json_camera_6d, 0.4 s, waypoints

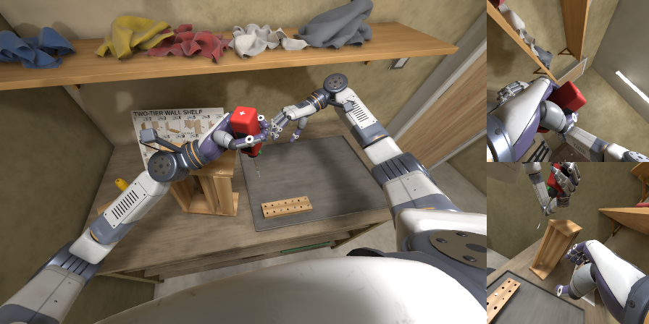R 143 -86 615, -33 78 53, -90 -8 -44, 61, tips 15 9 124, 21 85 126, 4 85 126, -12 85 122, -28 88 109. L 38 -60 344, 91 14 -39, -29 89 -36, 9, tips 21 -31 122, 20 -59 123, 7 -50 122, -15 -50 115, -29 -62 110. Base. Head -14 52. Camera 742, 0 -61 -79
{"right": {"position": [0.143, -0.086, 0.615], "rotation": [0.299, 0.621, -0.725, -0.895, -0.080, -0.438], "gripper": 0.061, "thumb": [0.015, 0.009, 0.124], "index": [0.021, 0.085, 0.126], "middle": [0.004, 0.085, 0.126], "ring": [-0.012, 0.085, 0.122], "little": [-0.028, 0.088, 0.109]}, "left": {"position": [0.038, -0.060, 0.344], "rotation": [-0.295, -0.440, -0.848, -0.294, 0.886, -0.357], "gripper": 0.009, "thumb": [0.021, -0.031, 0.122], "index": [0.020, -0.059, 0.123], "middle": [0.007, -0.050, 0.122], "ring": [-0.015, -0.050, 0.115], "little": [-0.029, -0.062, 0.110]}, "base": [0.000, 0.000, 0.000], "head": [-0.243, 0.908]}

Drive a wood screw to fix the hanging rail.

{"right": {"position": [0.143, -0.085, 0.615], "rotation": [0.299, 0.621, -0.725, -0.895, -0.080, -0.438], "gripper": 0.061, "thumb": [0.015, 0.009, 0.124], "index": [0.021, 0.084, 0.126], "middle": [0.004, 0.085, 0.125], "ring": [-0.012, 0.086, 0.122], "little": [-0.028, 0.087, 0.109]}, "left": {"position": [-0.022, -0.100, 0.305], "rotation": [-0.142, -0.530, -0.836, -0.467, 0.780, -0.415], "gripper": 0.000, "thumb": [0.020, -0.079, 0.094], "index": [0.020, -0.034, 0.112], "middle": [0.005, -0.040, 0.117], "ring": [-0.011, -0.039, 0.109], "little": [-0.024, -0.059, 0.109]}, "base": [0.000, 0.000, 0.000], "head": [-0.241, 0.908]}
